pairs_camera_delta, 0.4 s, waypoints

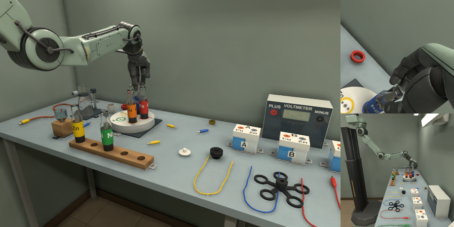R -146 -128 1017, 0 92 39, 19 -38 91, 33, tips 20 29 148, 32 81 150, 8 80 150, -13 50 71. Base. Camera 427, -1 -93 -37

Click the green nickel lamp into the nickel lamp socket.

position x=+0 y=-3 z=-1 grip=+6 thumb thumb_x=+0 thumb_y=-2 thumb_z=+0 index index_x=-1 index_y=+5 index_z=+0 middle middle_x=+0 middle_y=+5 middle_z=+0 ring ring_x=+0 ring_y=-2 ring_z=+9 | base forward=+0 left=+0 turn_left=+0.0
